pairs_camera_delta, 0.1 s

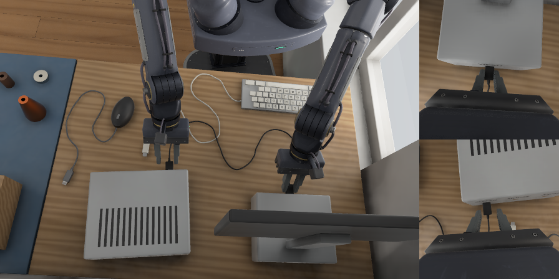R -113 51 873, -6 75 66, -100 0 -9, 35. L 220 130 890, -8 76 65, -100 -5 -7, 20. Camera 1691, 8 -36 -93

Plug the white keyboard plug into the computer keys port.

R: position x=-28 y=-35 z=-2 rotation rx=-0.4 ry=+1.6 rz=+3.7 grip=+5 | L: position x=+0 y=-2 z=+0 rotation rx=+0.3 ry=+0.1 rz=+0.0 grip=+13
